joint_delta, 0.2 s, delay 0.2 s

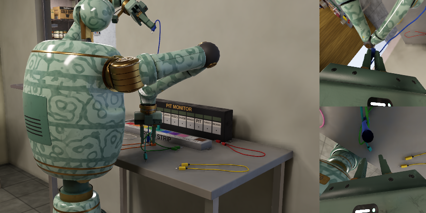R joints 112 22 -124 137 98 -71 82, 287 -97 912, 0 1 -100, 78 -63 -1, 34. L joints 138 23 -75 108 137 -59 -114, 304 -106 1374, 12 -81 -58, 80 43 -43, 11. Torso joints 327. Base. Camera -683 -1153 1311, 69 70 -18, 71 -70 0

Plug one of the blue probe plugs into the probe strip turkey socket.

R472465492471480502532500 L500500500499499501500489 B500500500
